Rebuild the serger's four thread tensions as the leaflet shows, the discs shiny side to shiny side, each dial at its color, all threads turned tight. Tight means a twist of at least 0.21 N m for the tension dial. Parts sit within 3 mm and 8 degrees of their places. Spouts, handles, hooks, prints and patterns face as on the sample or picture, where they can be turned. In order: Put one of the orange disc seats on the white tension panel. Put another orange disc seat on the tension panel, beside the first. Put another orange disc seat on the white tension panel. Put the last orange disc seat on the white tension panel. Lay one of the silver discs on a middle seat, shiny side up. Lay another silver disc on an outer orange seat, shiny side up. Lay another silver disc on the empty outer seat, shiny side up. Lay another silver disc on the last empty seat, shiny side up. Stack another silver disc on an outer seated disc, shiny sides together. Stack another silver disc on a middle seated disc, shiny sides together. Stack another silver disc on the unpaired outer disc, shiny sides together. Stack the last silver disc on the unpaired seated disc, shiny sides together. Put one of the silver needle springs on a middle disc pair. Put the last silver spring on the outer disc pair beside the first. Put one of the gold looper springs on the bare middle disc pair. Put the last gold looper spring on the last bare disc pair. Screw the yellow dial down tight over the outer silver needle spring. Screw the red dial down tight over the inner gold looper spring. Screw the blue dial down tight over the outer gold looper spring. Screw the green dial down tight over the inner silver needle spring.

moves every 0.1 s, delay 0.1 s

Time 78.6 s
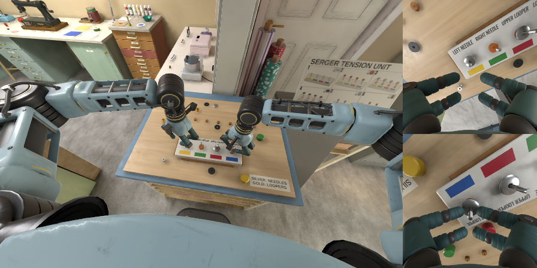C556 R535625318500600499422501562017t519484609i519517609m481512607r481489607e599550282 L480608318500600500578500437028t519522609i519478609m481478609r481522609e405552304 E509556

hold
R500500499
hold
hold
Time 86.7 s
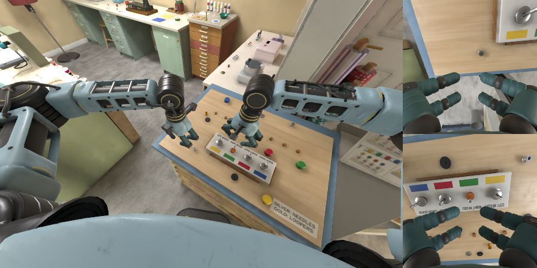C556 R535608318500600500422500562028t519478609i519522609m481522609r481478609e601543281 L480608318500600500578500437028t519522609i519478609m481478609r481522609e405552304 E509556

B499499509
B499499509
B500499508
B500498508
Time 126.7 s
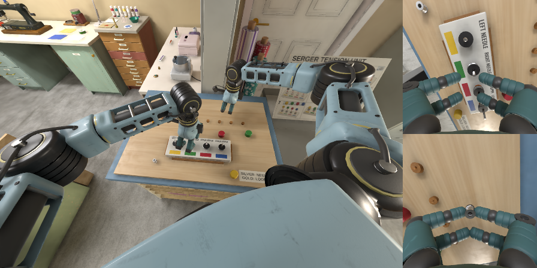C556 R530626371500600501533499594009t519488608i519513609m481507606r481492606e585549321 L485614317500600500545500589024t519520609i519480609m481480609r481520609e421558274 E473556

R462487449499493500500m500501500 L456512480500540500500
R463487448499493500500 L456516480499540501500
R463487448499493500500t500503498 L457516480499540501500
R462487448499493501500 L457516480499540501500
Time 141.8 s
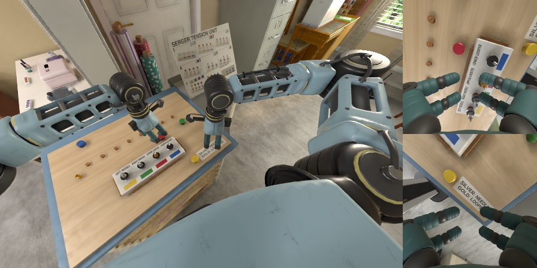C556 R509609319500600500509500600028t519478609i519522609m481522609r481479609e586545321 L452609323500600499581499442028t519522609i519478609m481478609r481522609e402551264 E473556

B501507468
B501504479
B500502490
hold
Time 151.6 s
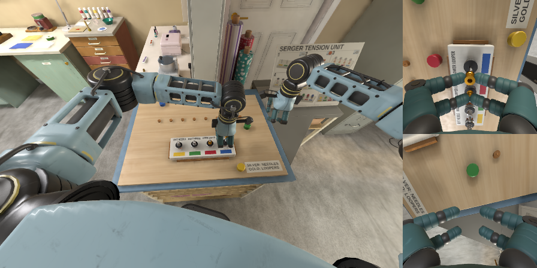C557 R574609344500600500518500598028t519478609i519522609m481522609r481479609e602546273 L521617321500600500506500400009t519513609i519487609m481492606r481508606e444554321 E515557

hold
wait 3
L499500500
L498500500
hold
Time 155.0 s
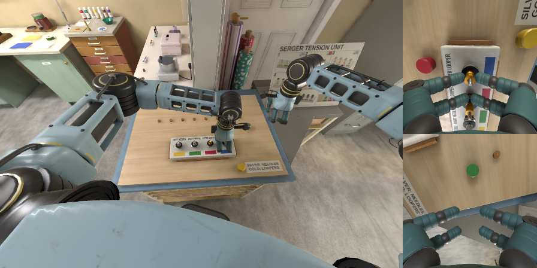C557 R574609344500600500518500598028t519478609i519522609m481522609r481479609e602546273 L520624321500600500506500400016t519516609i519484609m481489606r481511606e444558320 E515557

L503471495501487500500t500503500i500497500m500493502r500507502
L507469490500474500500r500504502
L513479482500464500500
L519493475500460500500
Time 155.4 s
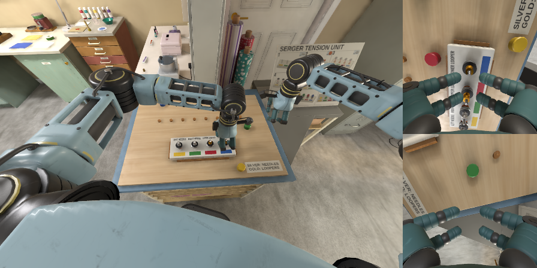C557 R574609344500600500518500598028t519478609i519522609m481522609r481479609e602546273 L522615319500600500525500403025t519521609i519480609m481481608r481519608e446554320 E515557

L522507471500459500500m500499501
L523515470500459500500r500501500
L522518470500459499500
L521520471500459499500
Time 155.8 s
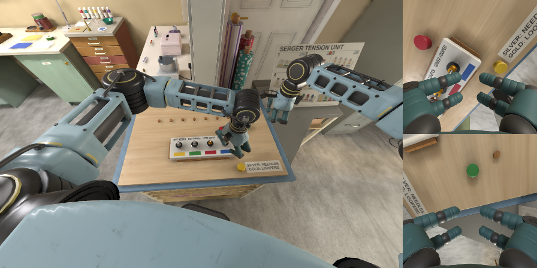C557 R574609344500600500518500598028t519478609i519522609m481522609r481479609e602546273 L530617310499600500569501427025t519521609i519480609m481480609r481520609e455557319 E515557

L520521471500459499500
L519522473500460499500
L516522477500465499500
L512521484500472499500
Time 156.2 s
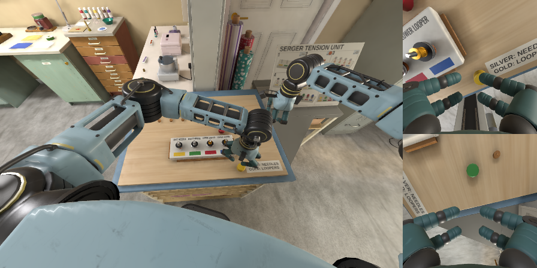C557 R574609344500600500518500598028t519478609i519522609m481522609r481479609e602546273 L538626299500600500596500473025t519521609i519480609m481480609r481520609e464563316 E515557

L506514490500483499500
hold
L499501498
hold
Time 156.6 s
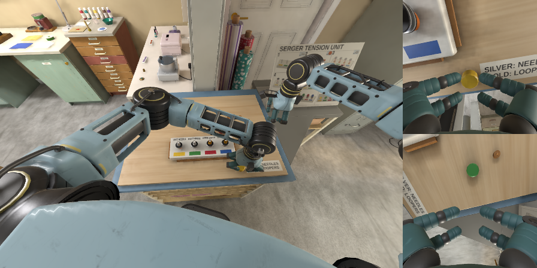C557 R574609344500600500518500598028t519478609i519522609m481522609r481479609e602546273 L539630297500600500599500488025t519521609i519480609m481480609r481520609e466565315 E515557

L499500500500500500500
hold
hold
hold
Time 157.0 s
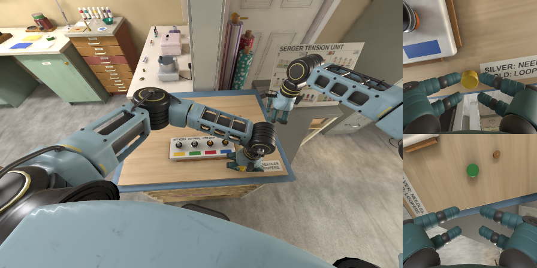C557 R574609344500600500518500598028t519478609i519522609m481522609r481479609e602546273 L540630297500600500599500488025t519521609i519480609m481480609r481520609e466566315 E515557

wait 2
Rt500501499i500498499m500498499r500502499 L498505499
Rt500504498i500493497m500494497r500506497 L498510500t500495500i500505500m500505500r500495500
Rt500502499i500497499m500498499r500502499 L498513500
Rt500505498i500493497m500494497r500506497 L499512500t500495500i500505500m500505500r500495500
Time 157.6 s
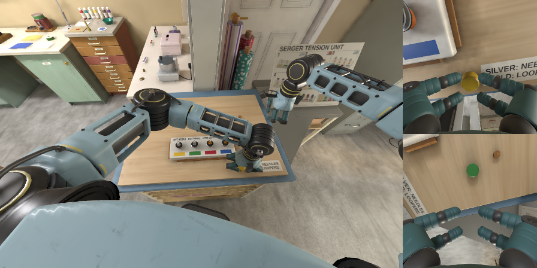C557 R574609344500600500518500598021t519481608i519518608m481519607r481482607e602546273 L539633297500600500599500488018t519517609i519483609m481483609r481517609e466567314 E515557

Rt500501500i500499500m500499500r500501500 L499508499t500495500i500505500m500505500r500495500
Rt500503499i500495498m500495499r500505499 Lt500495500i500505500m500505500r500495500
Rt500498502i500503502m500502503r500497503 Lt500495500i500505500m500505500r500495500
Lt500499499i500503498m500503498r500497498
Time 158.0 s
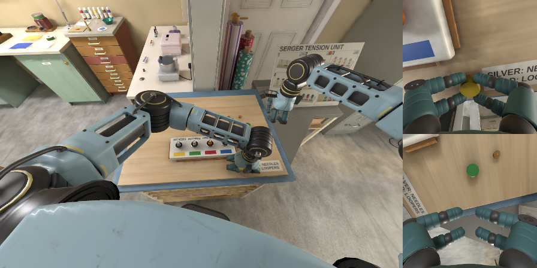C557 R574609344500600500518500598016t519483607i519515607m481516607r481485607e602546273 L539635297500600500599500488008t519512609i519487610m481488610r481512609e466568314 E515557

L499501500t500496496i500508493m500508493r500492493
Rm500502501 L499502500t500492493i500514488m500514488r500487489
Lt500491493i500514488m500514488r500487489
L499501499t500492494i500512491m500513490r500488491
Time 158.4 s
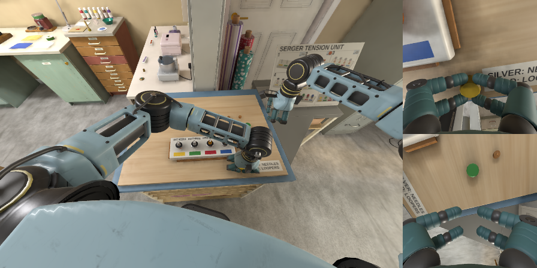C557 R574609344500600500518500598022t519481609i519519609m481519609r481481609e602546273 L539635297500600500599500488005t519511607i519490607m481490608r481510607e466568314 E515557

L499502499
L499501499
L499496499500499500500
R498500499500499500500 L497488499500496500500
R489503499500490500500 L489478502500486500500
R479506499500480500500 L479472506500474500500
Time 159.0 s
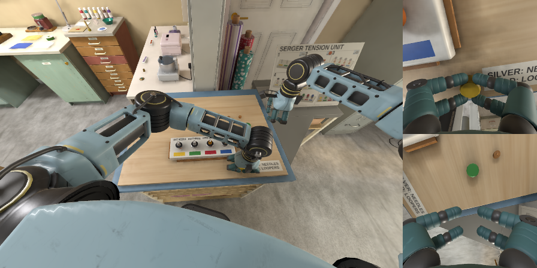C557 R574609344500600500518500598022t519481609i519519609m481519609r481481609e602546273 L539633297500600500600500491005t519511607i519490607m481490608r481510607e464566315 E515557

R468509499500470500500 L467474509500465500500
R461511499500464500500e484505513 L460479512500461500500
R459512499500461500500e481505515 L456485514500459500500
R459513498500459500500e481505513 L455488514500459500500
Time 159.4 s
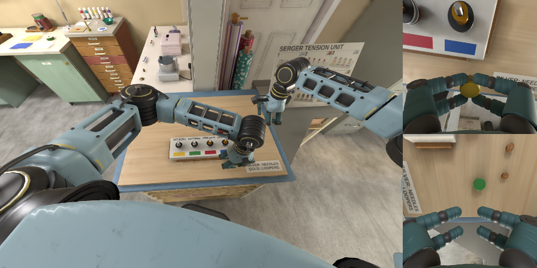C557 R562614344500600500475500597022t519481609i519519609m481519609r481481609e597548277 L526624301501600500593499538005t519511607i519490607m481490608r481510607e452565318 E515557

R459513498500459500500e478507515 L454489514500459500500
R459513498500459500500e477508514 L454489514500459501500
R459513498500460500500e476510513 L454489514500459501500
R459513498500460501500e475509513 L454489514500459501500
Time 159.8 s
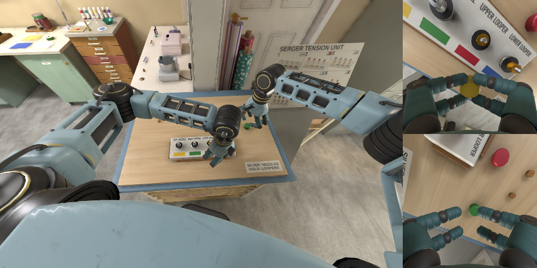C557 R549618344501600500436500577022t519481609i519519609m481519609r481481609e590550281 L513621306501600501568499574005t519511607i519490607m481490608r481510607e435563318 E515557

R460513498500460501500e474508512 L454490514500460500500
R460514498500459501500 L454490514500460500500
R460514499500459500500 L454489514499459500500
R462516499500460500500 L454490514499459501500
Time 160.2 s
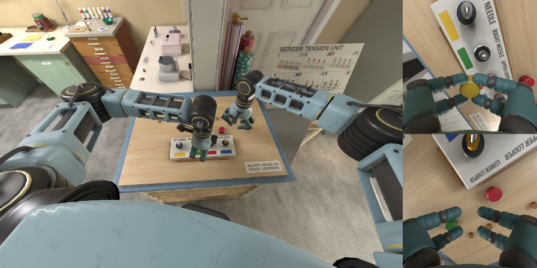C557 R535623344500600499407500537022t519481609i519519609m481519609r481481609e581554285 L497618311501600501525499597005t519511607i519490607m481490608r481510607e418562314 E515557

R469517498501466500500 L455491514499459501500
R478517498501473501500 L456493513500461501500
R488512498501484501500 L464498510500468501500
L473504508500476501500
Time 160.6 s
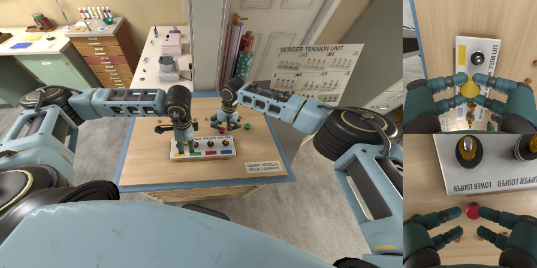C557 R525630344500600499400500498022t519481609i519519609m481519609r481481609e574558287 L481615316501600500476500597005t519511607i519490607m481490608r481510607e404560306 E515557

R500501499500498500500 L486505504500486501500
hold
hold
hold
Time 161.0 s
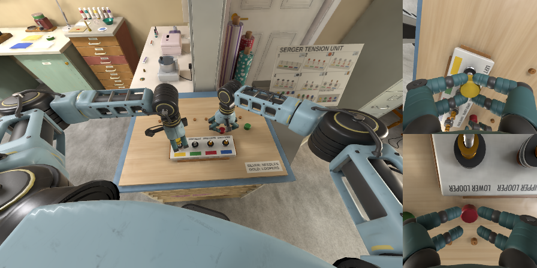C557 R524631344500600499400500494022t519481609i519519609m481519609r481481609e573558287 L475616318500600500460500592005t519511607i519490607m481490608r481510607e401560304 E515557

hold
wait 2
L502499498
hold
hold
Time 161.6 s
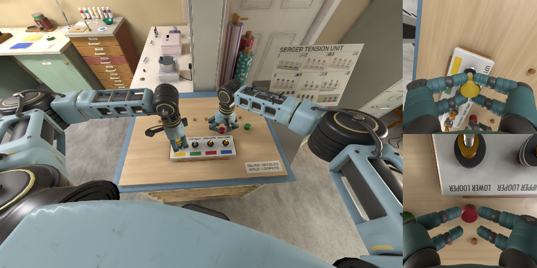C557 R524631344500600499400500494022t519481609i519519609m481519609r481481609e573558287 L476616318500600500460500592005t519511607i519490607m481490608r481510607e401560305 E515557

hold
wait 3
R501505499 L501501499
R501511499t500505500i500495500m500495500r500505500 L502502499
R501513499 L502504499
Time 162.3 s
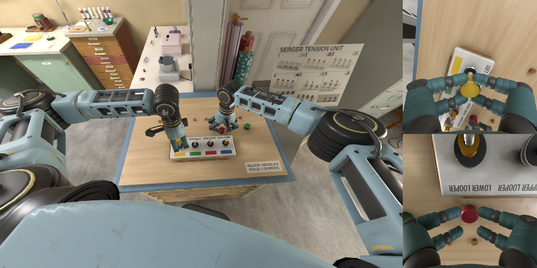C557 R524632344500600499400500494020t519482609i519518609m481518609r481482609e572559287 L476617318500600500460500592005t519511607i519490607m481490608r481510607e401560305 E515557

R501512499t500505500m500495500r500505500 L501505499
Rt500505500i500495500m500495500r500505500 L500506499
R501504499t500505500m500495500r500505500 L500506499
R501501499t500501499i500498499m500497498r500503498 L501505499
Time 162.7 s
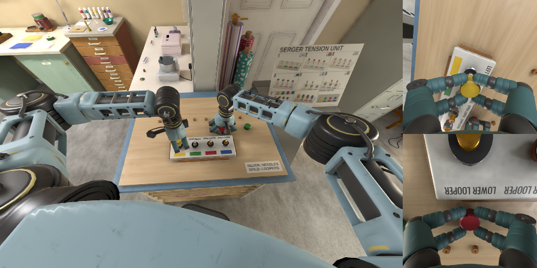C557 R524635344500600499400500494008t519488609i519513609m481512609r481488609e572561287 L476619318500600500460500592005t519511607i519490607m481490608r481510607e401561305 E515557

Rt500504496i500492494m500492494r500508494 L501503499
R501502499t500508493i500487489m500487489r500513489 L501502499
Rt500509493i500486489m500486489r500514489
R501501498t500507494i500488490m500488490 L500501499
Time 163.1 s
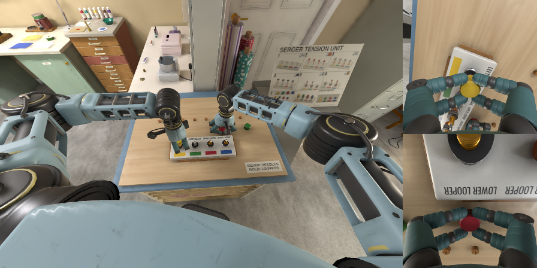C557 R524636344500600499400500494005t519489607i519511607m481510607r481489608e572561287 L476620318500600500460500592005t519511607i519490607m481490608r481510607e401561305 E515557

R501502498t500507495m500488491 L501501499
hold
R501503499
hold
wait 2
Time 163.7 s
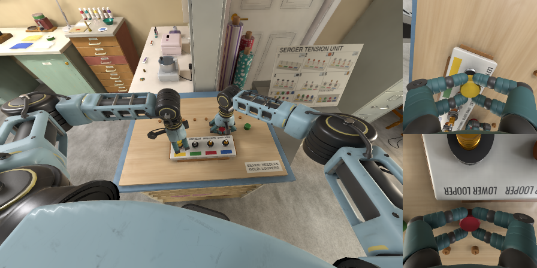C557 R524636344500600500400500494005t519490607i519511607m481510607r481489608e572561287 L476620318500600500460500592005t519511607i519490607m481490608r481510607e401561305 E515557

R501496498500499500500 L501501499500522500500
R502488498500496500500e504491501 L501501499500544500500
R505473497500490500500e510483501 L501501499500560500500
R508461496500484500500e515478499 L501501499501564500500
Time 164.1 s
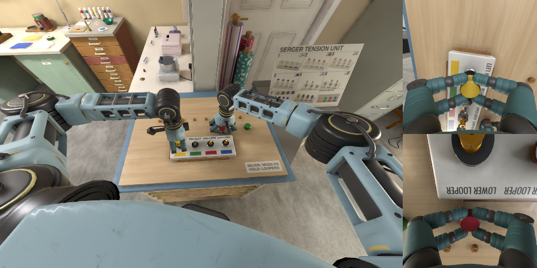C557 R525632344500600500401500489005t519490607i519511607m481510607r481489608e573558287 L476620318500600500499500600005t519511607i519490607m481490608r481510607e401560305 E515557

R510452494500480501500e517476499 L501501499501565500500
R512451494500479500500e517476497 L501501499501566501500
R512456494500481500500e516478496 L501501499500566501500
R510465495500485500500 L501501499500566501500
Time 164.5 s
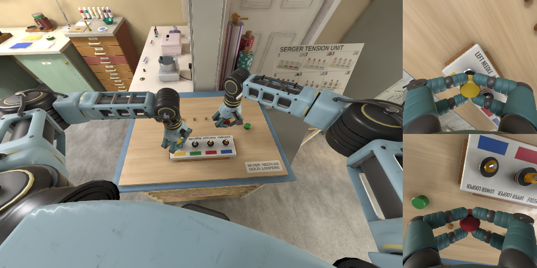C557 R529614342500600501407500463005t519490607i519511607m481510607r481489608e580549286 L476620318500600500577500563005t519511607i519490607m481490608r481510607e401559305 E515557

R506478497499491500500 L501500499500566500500
R503490498499496500500 L501500499500565500500
L501500499500565500500e502494502
L501500499501565500500
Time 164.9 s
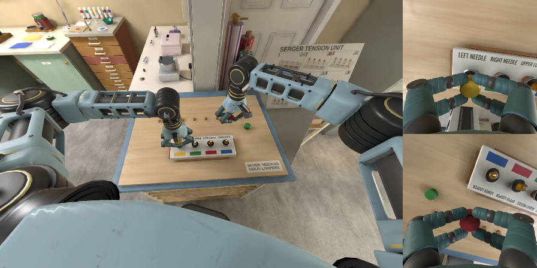C557 R530610342500600500409500458005t519490607i519511607m481510607r481489608e582547285 L476620318500600500599500489005t519511607i519490607m481490608r481510607e401558305 E515557

L501500499501565500500
L501500499500565501500
L501500499500565501500
L501500499500565500500
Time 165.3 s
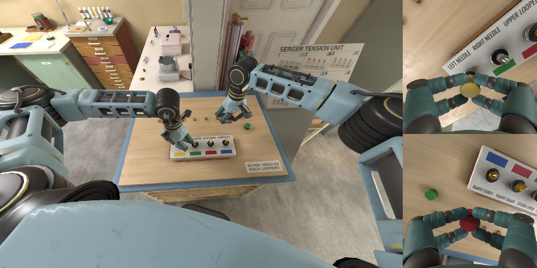C557 R530610341500600500409500458005t519490607i519511607m481510607r481489608e581547285 L476620318500600500562500421005t519511607i519490607m481490608r481510607e401557306 E515557

L501500499500565500500
L501500498500565500500
L501500498500565501500e501496502
L501500498500565501500
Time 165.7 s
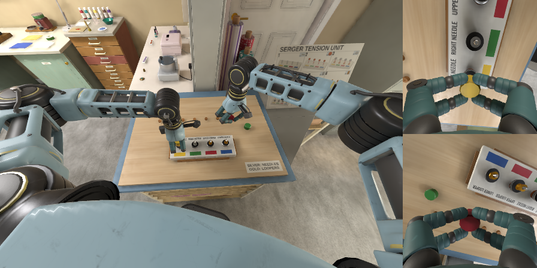C557 R529610341500600500409500458005t519490607i519511607m481510607r481489608e581547285 L476620318500600500497500400005t519511607i519490607m481490608r481510607e401556305 E515557

L501500498500565501500
L501500498500565501500
R501499498 L501500498500564501500
L501500498500561501500t500494495i500509494m500510492r500491494
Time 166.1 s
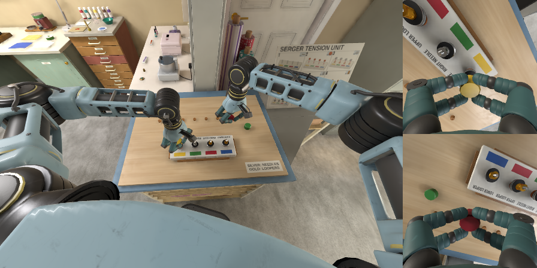C557 R529610341500600500409500458005t519490607i519511607m481510607r481490608e582547285 L476620318500600501427501432005t519511607i519490607m481490608r481510607e401555306 E515557

L501500499500544501500t500498498i500503498m500504497r500497498e501496502
L501500499500524500500t500501500i500499500m500499500r500501500
Lt500503500i500497500m500497500r500503500
Lt500505500i500495500m500495500r500504500
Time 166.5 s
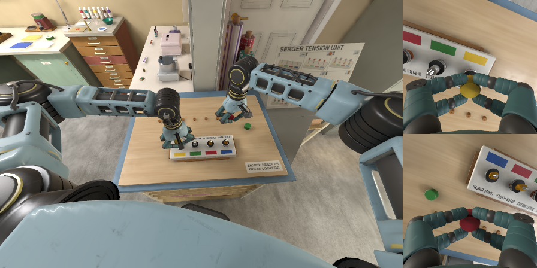C557 R530610341500600500409500458005t519490607i519511607m481510607r481490608e582547285 L476620318501600500406501465008t519513607i519488608m481488608r481512608e401554306 E515557

hold
Lm500497500r500503500
hold
L500499498500496501500
L500499498500477500500i500499500m500499500
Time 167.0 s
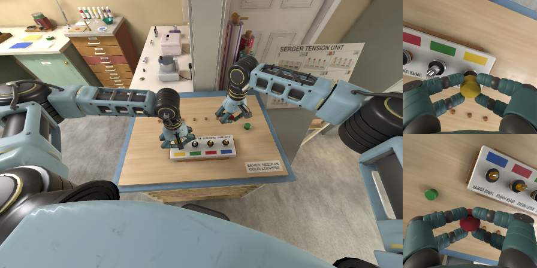C557 R529610341500600500409500458005t519490607i519511607m481510607r481490608e581547285 L476620318500600500406501465016t519517607i519484608m481484608r481516608e401554306 E515557

L500499499500455500500t500501501i500498501m500498501r500501501
L500500499500439500500
L501500499500433500500t500501501r500502501
L501499499501432500500t500501501i500499501
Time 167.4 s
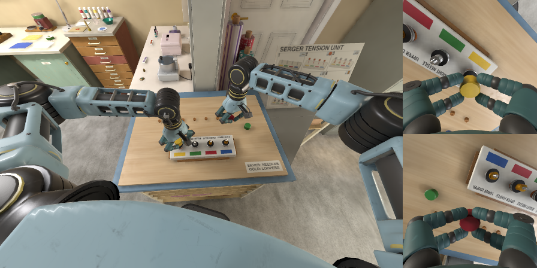C557 R530610341500600500409500458005t519490607i519511607m481510607r481490608e581547285 L476620318500600500437500422018t519517608i519483608m481483609r481517608e401555306 E515557

L501499499501432500500e499502500
L500499499501432499500
L500499498500432499500
L500499498500432499500
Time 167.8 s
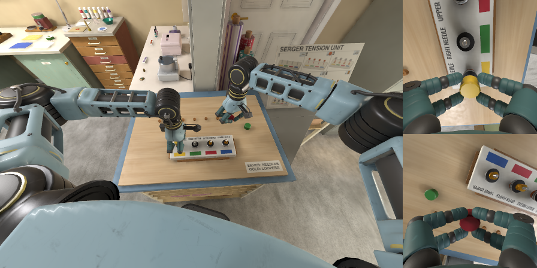C557 R529610341500600500409500458005t519490607i519511607m481510607r481490608e581547285 L476620318500600500516500401020t519518609i519482609m481482609r481518608e401556305 E515557

L501499499500432500500e501501501
L501500499500432500500
L501499499500432500500
L500500498501432500500
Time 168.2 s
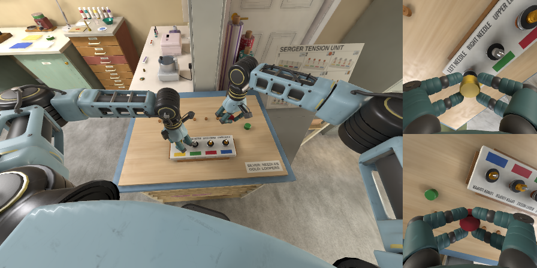C557 R530610341500600500409500458005t519490607i519511607m481510607r481490608e581547285 L476620318500600500584500445020t519518609i519482609m481482609r481518608e401557305 E515557

L500499499501432500500
L500499499501432500500
L501499499500432499500e500501500
L501499499500432499500
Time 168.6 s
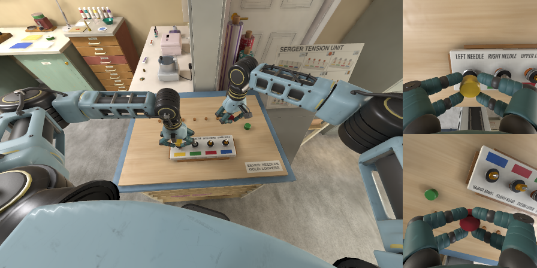C557 R530610341500600500409500458005t519490607i519511607m481510607r481490608e581547285 L476620318500600500594500535020t519518609i519482609m481482609r481518608e401559305 E515557

L501500499500432499500
L501499499500432500500
L501499498500432500500
L501499498500432500500
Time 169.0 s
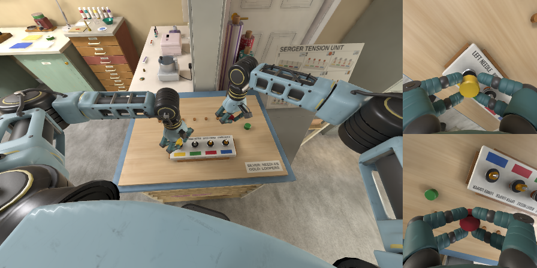C557 R530610341500600500409500458005t519490607i519511607m481510607r481490608e581547285 L476619318500600500547500588020t519518609i519482609m481482609r481518608e401560305 E515557

L500500498500432500500e500502500
L500499499500432500500
L500499499500432500500
L501499499500432500500
